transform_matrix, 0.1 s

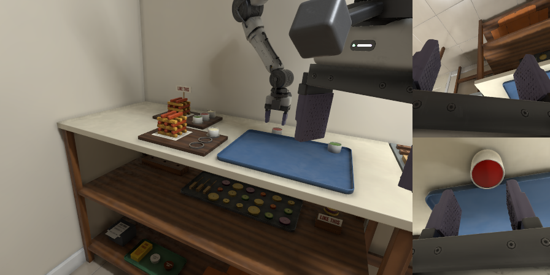R -21 -393 69, 0 0 -100, -58 81 0, 58. L 460 229 265, 0 0 -100, 0 -100 0, 94. Base. Camera 680 353 346, -42 -84 -35, -90 44 4
right matrix: -0.814 -0.581 0.001 -0.021 -0.581 0.814 -0.001 -0.393 0.000 -0.002 -1.000 0.069; gripper: 0.058
left matrix: 1.000 0.000 -0.001 0.460 0.000 -1.000 0.000 0.229 -0.001 0.000 -1.000 0.265; gripper: 0.094
base: 0.000 0.000 0.000

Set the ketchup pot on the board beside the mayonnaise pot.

right matrix: -0.814 -0.581 -0.001 -0.035 -0.581 0.814 -0.002 -0.391 0.002 -0.002 -1.000 0.068
left matrix: 1.000 0.000 0.000 0.461 0.000 -1.000 0.000 0.229 0.000 0.000 -1.000 0.265
